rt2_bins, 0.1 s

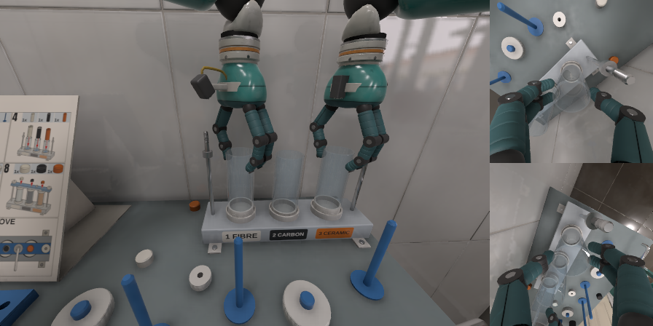R 496 -191 961, 0 0 -100, -89 -46 0, 50, tips 0 -34 146, 12 33 147, -12 33 147. L 496 -11 962, 0 0 -100, 72 70 0, 51, tips 0 35 146, 12 -33 147, -12 -33 147. Base. Camera 201 -4 1077, 92 -4 -39, -5 -100 0

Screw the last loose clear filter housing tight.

0 128 128 128 128 128 158 163 128 132 128 128 125 128 128 125 128 128 128 128 128 128 156 162 128 125 128 128 131 128 128 131 128 128 128 128
